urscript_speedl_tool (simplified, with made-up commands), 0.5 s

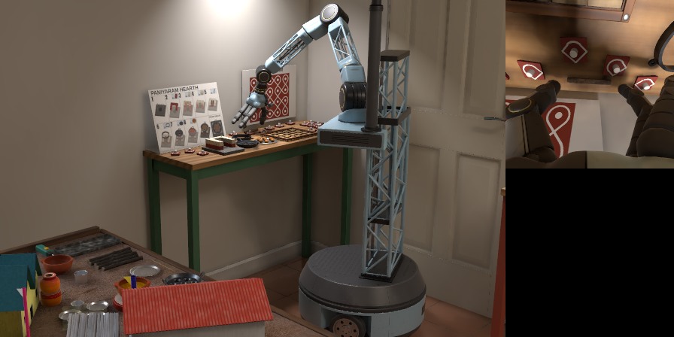R 2 716 3711, -19 96 20, -71 0 -70, 107, tips 0 -66 176, 30 125 157, 0 64 178, -30 122 159. Base. Camera 770, 0 25 97, 100 0 0

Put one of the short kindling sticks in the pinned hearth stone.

speedl(in_tool([-0.019, -0.001, 0.058, -0.02, -0.07, -0.04]), a=5)
rq_move(76)
set_thumb([0.000, 0.004, 0.000])
set_index([0.000, 0.000, 0.000])
set_middle([0.000, 0.000, 0.000])
set_ring([0.000, 0.000, 0.000])
set_base([0.000, 0.000, 0.000])
